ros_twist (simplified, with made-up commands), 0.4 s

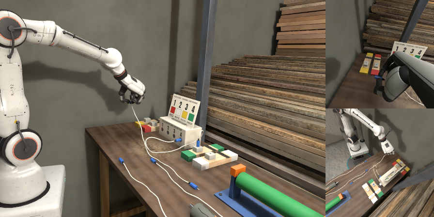R 508 356 173, -6 42 -91, 100 2 -6, 0, tips 25 50 155, 26 79 157, 9 64 90, -15 61 80, -31 59 73. Base. Camera 266 -809 443, 33 91 -24, 94 -33 5

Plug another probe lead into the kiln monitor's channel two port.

twist: {linear: {x: 0.059, y: -0.090, z: -0.057}, angular: {x: -0.09, y: 0.21, z: -0.91}}
gripper: {position: 0.000}
thumb: {thumb_x: 0.003, thumb_y: 0.010, thumb_z: -0.004}
index: {index_x: 0.003, index_y: -0.009, index_z: -0.005}
middle: {middle_x: 0.000, middle_y: 0.000, middle_z: 0.000}
ring: {ring_x: 0.001, ring_y: 0.000, ring_z: -0.002}
little: {little_x: 0.000, little_y: 0.000, little_z: 0.000}
cmd_vel: {linear: {x: 0.000, y: 0.000}, angular: {z: 0.000}}
